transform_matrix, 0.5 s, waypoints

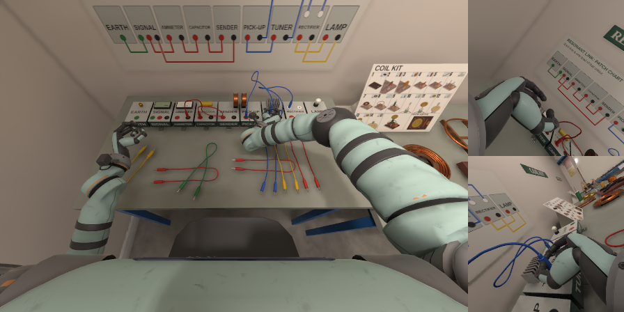R 635 -162 84, 99 0 -10, 0 -100 1, 0, tips 16 30 89, 16 46 91, 5 38 53. L 434 292 199, 76 -65 0, -65 -76 0, 11, tips 15 -23 90, 14 -57 91, 5 -37 62. Base. Head 0 55. Camera 106 1 576, 50 0 -87, 0 -100 0
right matrix: 0.104 0.005 0.995 0.635 0.007 -1.000 0.004 -0.162 0.995 0.006 -0.104 0.084; gripper: 0.000; thumb: 0.016 0.030 0.089; index: 0.016 0.046 0.091; middle: 0.005 0.038 0.053
left matrix: -0.003 -0.649 0.761 0.434 -0.003 -0.761 -0.649 0.292 1.000 -0.004 0.001 0.199; gripper: 0.011; thumb: 0.015 -0.023 0.090; index: 0.014 -0.057 0.091; middle: 0.005 -0.037 0.062
base: 0.000 0.000 0.000
head: 0.001 0.962

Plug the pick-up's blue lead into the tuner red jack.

right thumb: 0.019 0.048 0.078; index: 0.020 0.028 0.077; middle: 0.005 0.038 0.052
left matrix: -0.004 -0.649 0.761 0.434 -0.003 -0.761 -0.649 0.292 1.000 -0.005 0.001 0.199; gripper: 0.012; thumb: 0.014 -0.023 0.090
head: 0.000 0.960
